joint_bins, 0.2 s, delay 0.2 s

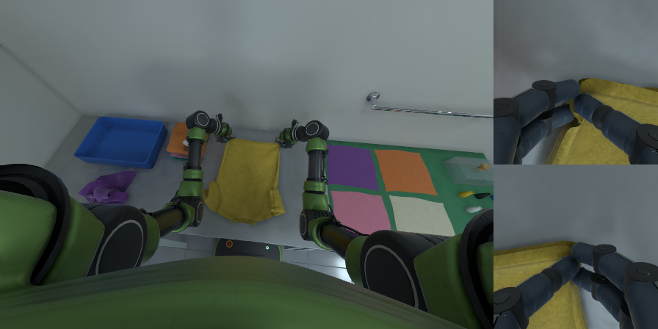R joints 1 13 97 46 -86 98, 614 -133 59, 30 11 -95, -12 -98 -15, 0, tips 0 -6 146, 12 5 148, -12 2 147. L joints 2 14 96 44 -89 96, 619 156 58, 29 -7 -95, 10 -99 10, 0, tips 0 7 143, 12 -5 145, -12 -7 145. Torso joints 598. Base. Head 5 62. Camera 98 6 784, 46 4 -88, 9 -100 0

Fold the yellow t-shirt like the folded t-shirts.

128 136 112 127 127 126 0 128 128 128 128 128 128 128 128 128 127 137 111 126 127 127 0 128 128 128 128 128 128 128 128 128 128 128 128 128 128 128
